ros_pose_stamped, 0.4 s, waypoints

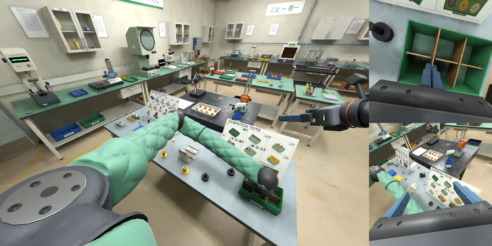R 673 -63 526, 56 63 -54, 76 -65 4, 110. L 643 -67 57, 31 -1 -95, -2 -100 0, 2. Base. Camera 137 49 757, 67 47 -57, 57 -82 -1
right_pose: {position: {x: 0.6727, y: -0.0630, z: 0.5258}, orientation: {x: -0.793, y: -0.377, z: -0.442, w: 0.186}}
right_gripper: {position: 0.1100}
left_pose: {position: {x: 0.6430, y: -0.0666, z: 0.0567}, orientation: {x: 0.987, y: -0.012, z: 0.158, w: 0.002}}
left_gripper: {position: 0.0022}
base: {forward: 0.0000, left: 0.0000, turn_left: 0.000}

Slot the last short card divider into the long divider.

right_pose: {position: {x: 0.6726, y: -0.0627, z: 0.5253}, orientation: {x: -0.792, y: -0.377, z: -0.442, w: 0.186}}
left_pose: {position: {x: 0.6430, y: -0.0666, z: 0.0487}, orientation: {x: 0.987, y: -0.007, z: 0.159, w: 0.002}}
left_gripper: {position: 0.0000}
base: {forward: 0.0001, left: -0.0002, turn_left: 0.000}
